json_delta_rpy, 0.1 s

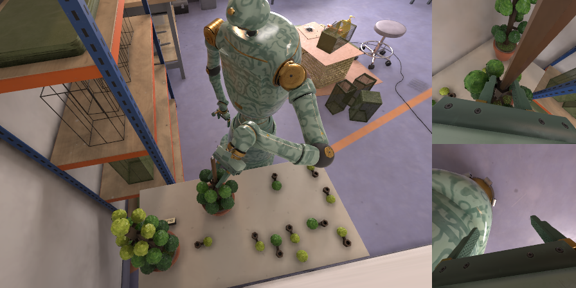R 27 -284 341, 0 1 -100, -1 -100 -1, 110. L 575 306 979, 74 1 -68, 1 -100 0, 34. Base. Camera 760 583 1715, -33 -45 -83, -76 65 -5

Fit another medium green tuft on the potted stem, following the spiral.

{"left": {"grip": 0.36}}
